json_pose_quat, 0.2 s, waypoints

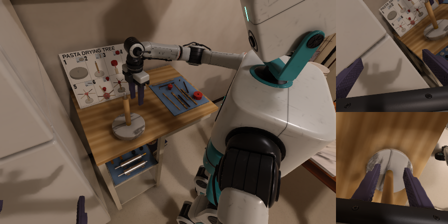R 522 -41 169, 1 0 -100, -96 29 -1, 49. L 383 460 317, 74 -58 -33, -67 -61 -43, 128. Base. Camera 143 439 716, 28 -64 -72, -88 -48 9
{"right": {"position": [0.522, -0.041, 0.169], "rotation": [0.002, -0.598, 0.802, -0.003], "gripper": 0.049}, "left": {"position": [0.383, 0.460, 0.317], "rotation": [0.054, 0.687, -0.440, 0.576], "gripper": 0.128}, "base": [0.000, 0.000, 0.000]}

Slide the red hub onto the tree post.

{"right": {"position": [0.499, -0.089, 0.166], "rotation": [-0.016, -0.615, 0.788, -0.015], "gripper": 0.063}}
